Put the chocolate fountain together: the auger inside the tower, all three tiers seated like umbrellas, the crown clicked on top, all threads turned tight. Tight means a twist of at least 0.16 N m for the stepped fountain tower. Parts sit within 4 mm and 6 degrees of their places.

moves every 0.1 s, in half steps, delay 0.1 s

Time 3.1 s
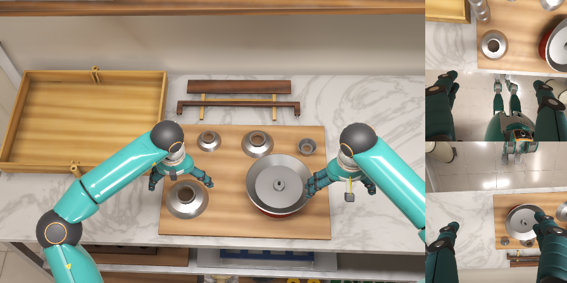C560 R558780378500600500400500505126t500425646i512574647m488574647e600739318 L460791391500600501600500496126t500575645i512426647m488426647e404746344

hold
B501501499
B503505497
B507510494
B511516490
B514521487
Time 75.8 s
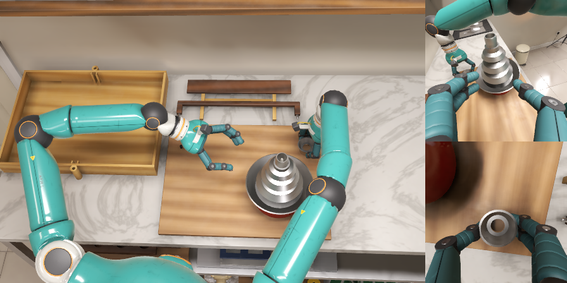C560 R550845444478597497488501599034t500476644i512527646m488527646e549778374 L494795414583553482468517407058t500538645i512463646m488462647e372762414

R500484500
R500468500m500481494e496478497
R498452498502498500500t500519494i500482495m500482494e499464494
R496426491t500518494i500484495
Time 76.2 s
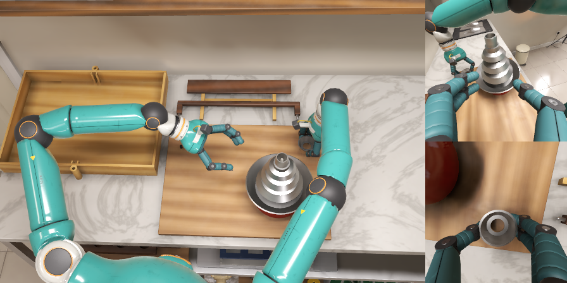C560 R550840444478597497488500599034t500475644i512527646m488526647e549774373 L494795414583553481468517407058t500538645i512463646m488462647e372762414

R493400482500498500500t500517494m500484495 L500498500
R489392473500498500500t500516495i500485496m500485496
R486390467500498500500i500486496
R481392462e508430459
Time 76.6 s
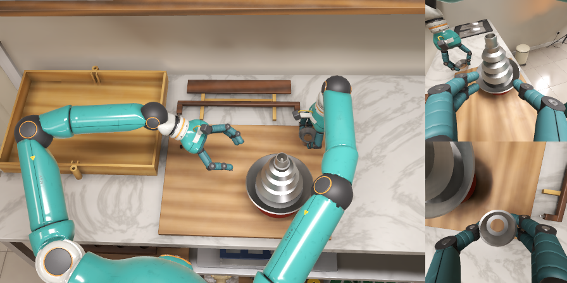C560 R548819440478598498486499599034t500475644i512526646m488526646e552760366 L494795414583553481468517407058t500538645i512463646m488462647e372762414

R478394457500498500500
R473396450t500515495m500486496
R470402445
R465408438e509446445
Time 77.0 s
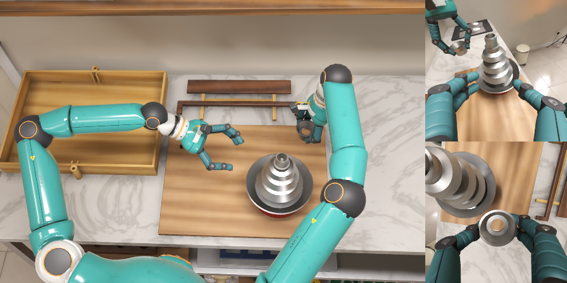C560 R543796430478598498485499599035t500475644i512526646m488526647e555747355 L494795414583553481468517407058t500538645i512463646m488462647e372762414

R460420431e512450439
R456446424
R455470426e532488439
R466494442
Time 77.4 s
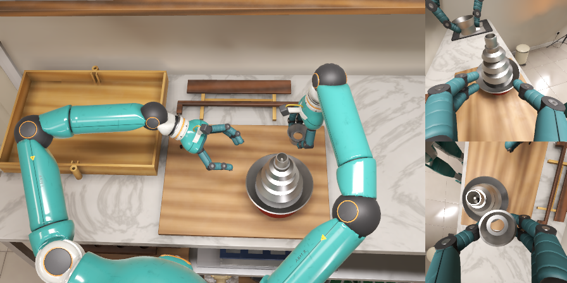C560 R534781414479598498485499599035t500475644i512526646m488526647e559739342 L493795414583553481468518407058t500538645i512463646m488462647e372762414

R479504463
R489504482
R497502495500498500500
hold
